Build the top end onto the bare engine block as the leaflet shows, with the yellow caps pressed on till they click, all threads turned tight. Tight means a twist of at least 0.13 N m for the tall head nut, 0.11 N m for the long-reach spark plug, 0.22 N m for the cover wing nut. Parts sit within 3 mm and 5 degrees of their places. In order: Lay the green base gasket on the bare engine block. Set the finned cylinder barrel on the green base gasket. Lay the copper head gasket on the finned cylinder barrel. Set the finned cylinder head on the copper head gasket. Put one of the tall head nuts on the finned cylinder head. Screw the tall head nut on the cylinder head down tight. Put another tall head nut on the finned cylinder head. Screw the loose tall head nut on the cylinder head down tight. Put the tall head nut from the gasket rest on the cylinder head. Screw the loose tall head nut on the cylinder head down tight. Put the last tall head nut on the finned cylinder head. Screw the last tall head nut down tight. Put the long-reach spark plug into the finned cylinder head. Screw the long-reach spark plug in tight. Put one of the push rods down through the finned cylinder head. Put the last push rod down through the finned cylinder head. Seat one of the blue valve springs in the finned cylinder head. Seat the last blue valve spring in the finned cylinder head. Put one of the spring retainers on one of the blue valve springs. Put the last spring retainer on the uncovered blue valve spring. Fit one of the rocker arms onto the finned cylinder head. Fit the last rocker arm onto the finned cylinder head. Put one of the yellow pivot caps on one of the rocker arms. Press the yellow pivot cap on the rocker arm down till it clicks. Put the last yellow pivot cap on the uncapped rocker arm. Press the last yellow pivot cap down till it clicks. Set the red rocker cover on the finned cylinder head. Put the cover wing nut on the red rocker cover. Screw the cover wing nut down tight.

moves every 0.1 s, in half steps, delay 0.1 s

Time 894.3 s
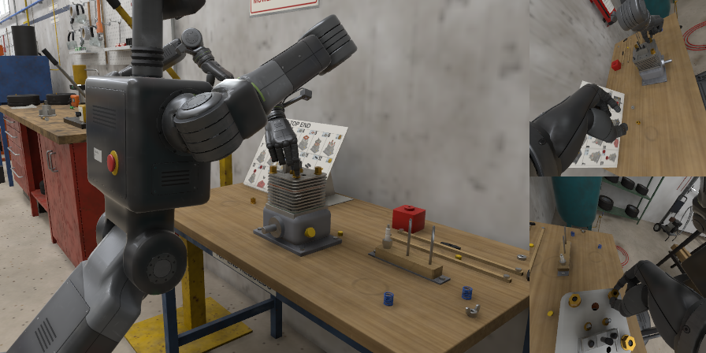C514 R519564531525597499498500400005t514533624i515561626m507544567r490540559l479540553e532489493 L463528619500600500408500540014t516473624i515432625m506456574r490459566l478461560e379516610

Rt503512496i502485495m500500498r500501498l500501499
Rm500501498l500501499
Rt503510497i502487496
Rt503509497i502488496r499501499l500500499
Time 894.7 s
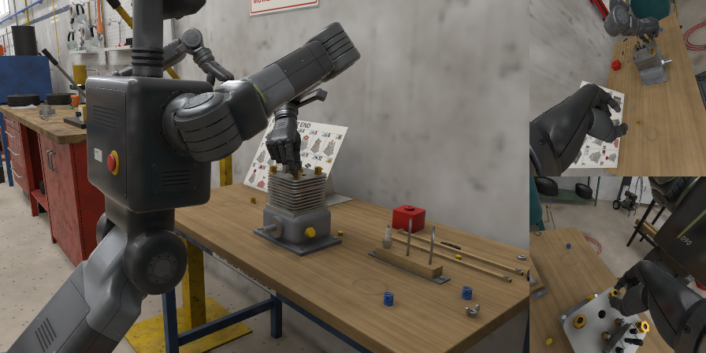C514 R519564532523597490461499408004t515534624i515561625m507545564r490542557l478542552e534492493 L463528619500600500408500540014t516473624i515432625m506456574r490459566l478461560e379516610

Rt501506499i501493498r500501499
R501496498t500501500i500499500r500500501l500500501
R502494497501484498500t500499500i500501500m500499501r500499501l500500501
R501496496500442500500t500499500i500501500
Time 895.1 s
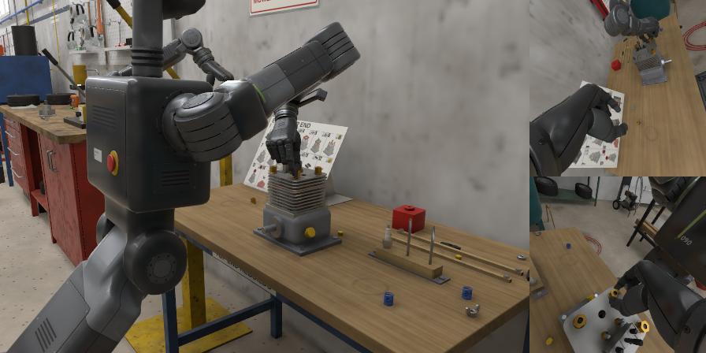C514 R519564532523597490461499408006t515533624i515562626m507545563r490542556l478542551e534492493 L463528619500600500408500540014t516473624i515432625m506456574r490459566l478461560e379516610

R499498492500402500500t500498500i500501500
R497498490500384500500t500497500i500502500e490470490
R500496490500380500500t500496500i500503500e497466478
R503496490500380500500i500503499e508468463
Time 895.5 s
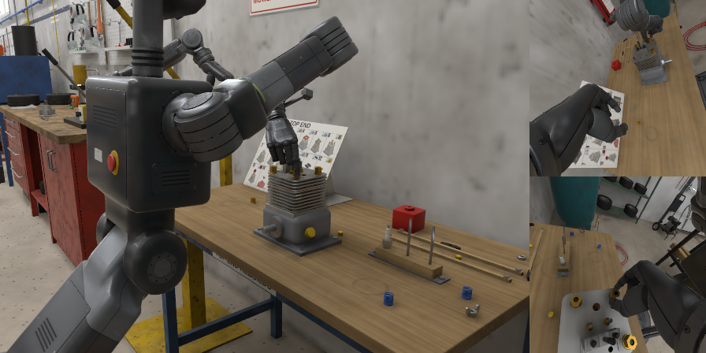C514 R519563532525597504517500402008t515531624i515565626m507544564r490541557l478542552e532488492 L463528619500600500408500540014t516473624i515432625m506456574r490459566l478461560e379516610

R504498491500382500500m500500502r500500502l500500501e520474450
R506498492500382500500t500499500i500501500m500500504r500500504e529478434
R505498494500382500500t500499500m500500506r500499503l501498504e538486419
R505498496500382500500i500499500m500500503r500500502l501499503e548498399
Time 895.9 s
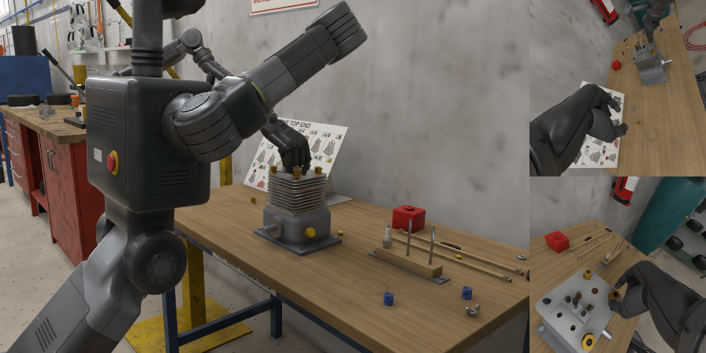C514 R519563531513597521585500448013t515528624i515568625m507544566r490541559l478542553e536483482 L463528619500600500408500540014t516473624i515432625m506456574r490459566l478461560e379516610

R505498496500382500500m500498504r500500502
R507498498500382500500m500499504r500500502l500500502e551524361
R507498498500384500500r500500502
R507498500501392498500r500500502l500500502e527536370
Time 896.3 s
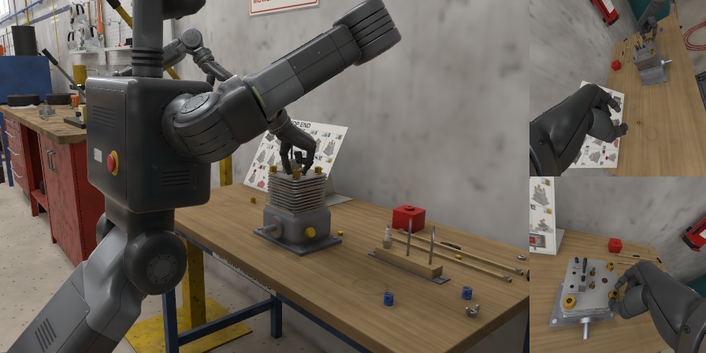C514 R519563531492597524596501528012t515528624i515567625m507543571r490541562l478540556e546485458 L463528619500600500408500540014t516473624i515432625m506456574r490459566l478461560e379516610

R506498502502400501500t501501500i500499500m499501502r500500503l501499503
R506498502502416501500t500504500i500495500e498508429
R506498502502430501500
R505498504500438500500t500503500i500495500
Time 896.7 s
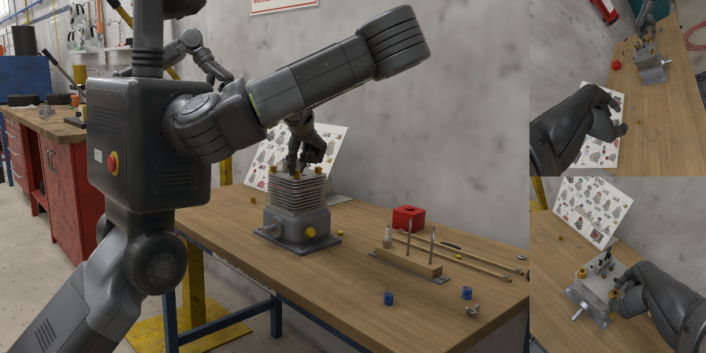C514 R520563531479597513555500583011t515529624i515566625m506543574r490541566l479539559e550490436 L463528619500600500408500540014t516473624i515432625m506456574r490459566l478461560e379517610

R503498502500442500500t500499500i500498499
R504498501502460501500t501505499i501493498m500500499r500500499l500500499
R503500500t501511497i502488496m500500497r500500497l500500497e508518496
R501502496500512500500t502515495i503485495e507518498
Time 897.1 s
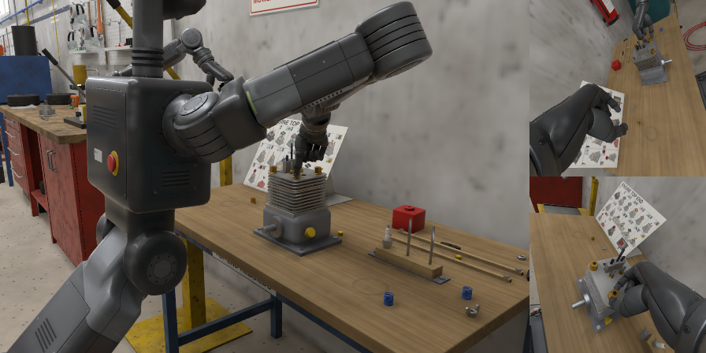C514 R520563531475597505520500598006t515531624i516562625m506544574r490541566l479539560e550490434 L463528619500600500408500540014t516473624i515432625m506456574r490459566l478461560e379516610

R498500493498538499500t501514495i502487495m500500497r500500497l501500497e508518496
R498500493501554498500t501515495i502485495m500500497r500500497l501501497
R498500493501564498500t502513496m500500497
R498500493500576500500m500500497r500500497l500500498
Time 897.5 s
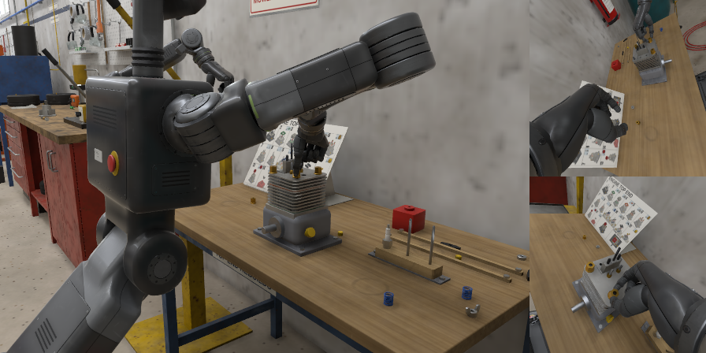C514 R520564531477597509539500592003t514534623i516561625m506544570r490541562l479539556e551494433 L463528619500600500408500540014t516473624i515432625m506456574r490459566l478461560e379517610

R496500495500586500500m500500497l500500498
R496500495500596500500m500500497r500501497l500500498
R495500496500606500500e476464632
R494500498500610500500m500500497r500501498l500501498
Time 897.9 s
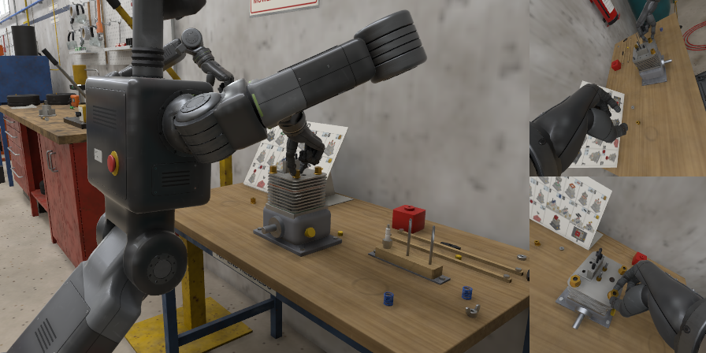C514 R520563531486597521583500556004t515533623i516560625m506544567r490541559l479540553e551491446 L463528619500600500408500540014t516473624i515432625m506456574r490459566l478461560e379516610

R494500498500612500500e449472642
R493500500500614500500t504515495i502486495m500501498r499501498
R494500501498614499500
R494500501497614500500
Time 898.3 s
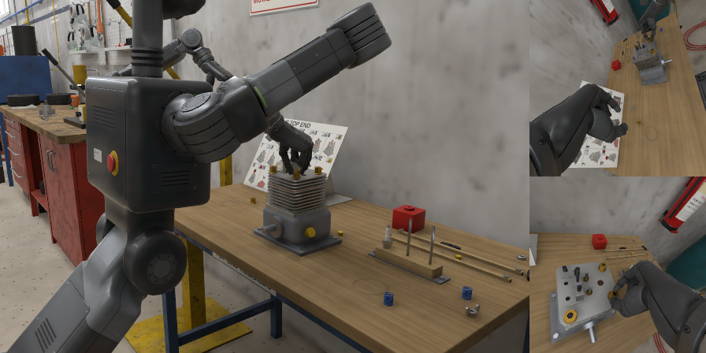C514 R519563531505597526598500482004t514533624i516559625m506544564r490542557l478541551e542486473 L463528619500600500408500540014t516473624i515432625m506456574r490459566l478461560e379516610

R495500504499612502500e456500572
R496500505500612503500e454492558
R498500506502614501500
R500500507502614501500
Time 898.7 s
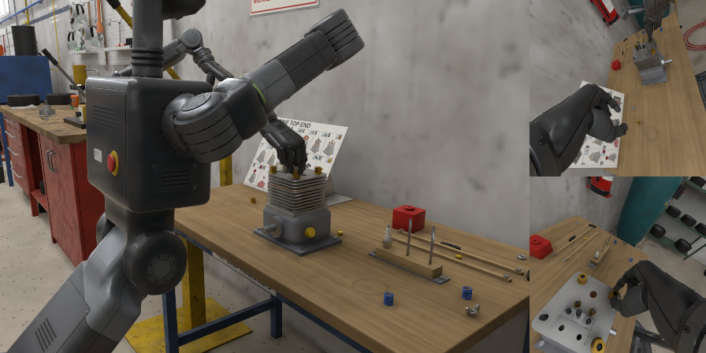C514 R519563531523597512548500412004t514533623i516560625m506545563r490542556l478541551e533487491 L463528619500600500408500540014t516473624i515432625m506456574r490459566l478461560e379516610

R501500506502612501500
R502500504500586503500
R503500502500544503500
R502500501502512501500t505514496m500500499r500501500l500501500
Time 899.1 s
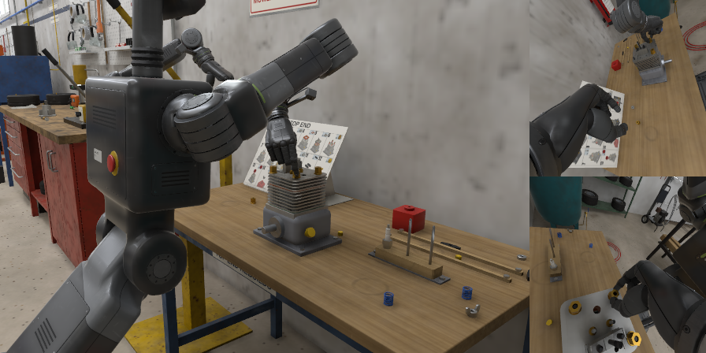C514 R519564531526597496488499401004t514534623i516560625m506545563r490542556l478541551e533491493 L463528619500600500408500540014t516473624i515432625m506456574r490459566l478461560e379516610

hold
hold
R503498500t504510497i501490496
R503498500502494501500t501503499i500497499
